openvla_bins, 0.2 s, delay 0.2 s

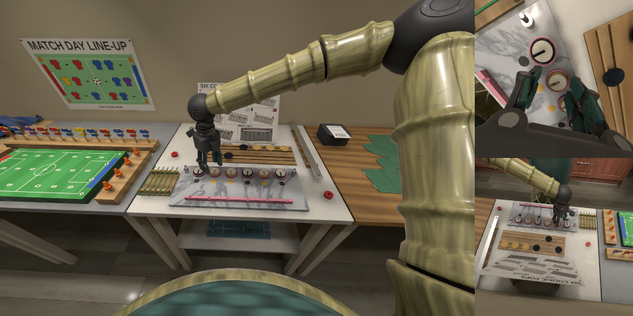R -105 24 630, 0 75 66, 69 -47 54, 53. Camera 503, 0 -76 -66

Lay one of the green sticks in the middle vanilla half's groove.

90 134 121 130 166 160 120
